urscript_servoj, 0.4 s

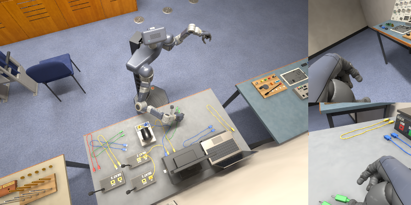R joints 75 40 -58 89 81 -83 -7, 465 -274 74, -15 60 -79, 97 24 0, 19, tips 15 23 124, 15 71 125, 7 43 74, -10 40 66, -22 39 60. L joints 83 62 -35 121 43 -100 46, 411 468 316, 47 3 -88, -61 -72 -34, 19, tips 15 -23 124, 15 -71 126, 6 -44 74, -10 -40 66, -21 -39 60. Torso joints 551. Base. Camera 504 -872 1477, -20 38 -90, 89 46 0
servoj([1.3130, 0.7060, -1.0199, 1.5487, 1.4068, -1.4533, -0.1149]) # right
rq_move(205) # right
set_thumb([0.015, 0.023, 0.124]) # right
set_index([0.015, 0.071, 0.125]) # right
set_middle([0.007, 0.043, 0.074]) # right
set_ring([-0.010, 0.040, 0.066]) # right
set_little([-0.022, 0.039, 0.060]) # right
servoj([1.4496, 1.0903, -0.6136, 2.1144, 0.7422, -1.7389, 0.8108]) # left
rq_move(204) # left
set_thumb([0.015, -0.023, 0.124]) # left
set_index([0.015, -0.071, 0.126]) # left
set_middle([0.006, -0.044, 0.074]) # left
set_ring([-0.010, -0.040, 0.066]) # left
set_little([-0.021, -0.039, 0.060]) # left
set_torso([0.551])
set_base([0.000, 0.000, 0.0000])

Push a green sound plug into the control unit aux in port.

servoj([1.2931, 0.6827, -1.0342, 1.5061, 1.4027, -1.4475, -0.1852]) # right
rq_move(204) # right
set_thumb([0.014, 0.023, 0.124]) # right
set_middle([0.007, 0.044, 0.073]) # right
set_little([-0.021, 0.039, 0.060]) # right
servoj([1.4488, 1.0912, -0.6133, 2.1134, 0.7420, -1.7389, 0.8110]) # left
set_thumb([0.015, -0.024, 0.124]) # left
set_index([0.015, -0.070, 0.126]) # left
set_ring([-0.010, -0.041, 0.066]) # left
set_little([-0.021, -0.039, 0.059]) # left
set_base([0.000, 0.000, 0.0003])
